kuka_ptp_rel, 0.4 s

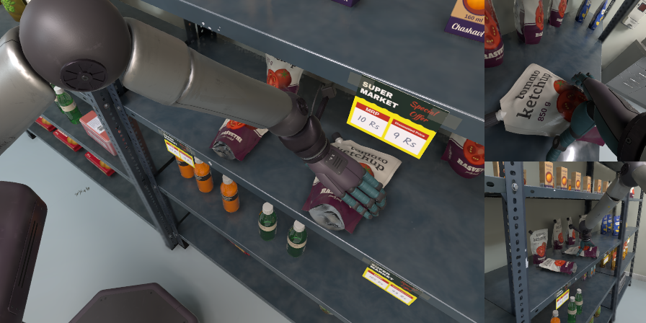R joints 85 61 13 74 105 -33 -62, 147 -671 944, 17 -17 -97, -70 -72 0, 96, tips 15 -36 106, 21 129 107, 4 130 108, -13 131 105, -31 124 85. Torso joints 798. Camera -241 -441 1583, 60 -4 -80, -12 -99 -5

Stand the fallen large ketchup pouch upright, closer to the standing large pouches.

SET_thumb({thumb_x -0.1, thumb_y 12.3, thumb_z 9.8})
SET_index({index_x 0.0, index_y -16.0, index_z 12.6})
SET_middle({middle_x 0.0, middle_y -16.9, middle_z 12.8})
SET_ring({ring_x 0.0, ring_y -17.4, ring_z 12.9})
SET_little({little_x 1.7, little_y -16.9, little_z 15.0})
